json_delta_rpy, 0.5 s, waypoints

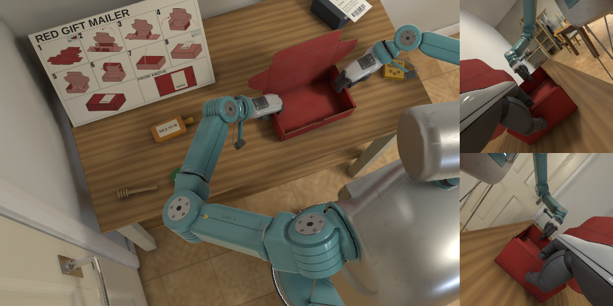R 434 -105 824, 1 34 -94, 3 94 34, 1, tips 16 34 123, 18 53 123, 6 47 63. L 444 104 824, 1 -26 -96, -1 96 -26, 0, tips 15 -35 125, 16 -56 125, 6 -46 62. Base. Camera 41 438 2139, 26 -13 -96, -42 -91 1

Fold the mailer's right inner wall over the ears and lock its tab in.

{"right": {"position": {"x": -1.8, "y": 0.1, "z": -18.3}, "rotation": {"roll": -4.9, "pitch": 0.6, "yaw": 0.0}, "grip": 0.00, "thumb": {"thumb_x": 2.1, "thumb_y": 26.4, "thumb_z": -11.6}, "index": {"index_x": 2.1, "index_y": -19.2, "index_z": -10.1}, "middle": {"middle_x": 0.1, "middle_y": -1.5, "middle_z": 1.0}}, "left": {"position": {"x": 0.5, "y": -0.7, "z": -0.6}, "rotation": {"roll": -0.1, "pitch": 0.2, "yaw": 0.0}, "thumb": {"thumb_x": 3.1, "thumb_y": -9.0, "thumb_z": -2.8}, "index": {"index_x": 1.1, "index_y": 8.7, "index_z": -3.1}, "middle": {"middle_x": -0.1, "middle_y": 0.1, "middle_z": 0.3}}, "base": {"forward": 0.0, "left": -0.1, "turn_left": 0.0}}
